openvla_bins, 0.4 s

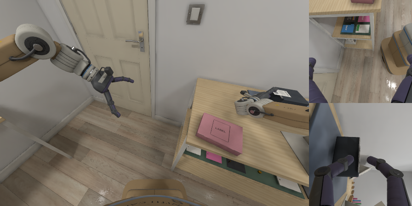R 657 -52 582, 91 -31 29, 0 -69 -72, 26, tips 0 -22 146, 0 21 146. L -120 -26 460, 68 50 53, -17 82 -55, 126, tips 0 94 132, 0 -93 134. Base. Head 0 46. Camera 468, 0 -69 -72

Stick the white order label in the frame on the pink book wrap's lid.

145 122 134 128 128 128 52 128 128 128 128 128 128 128 128 128 128 128 128 255 128 128 128 128 128 128 128 128 128 128 128
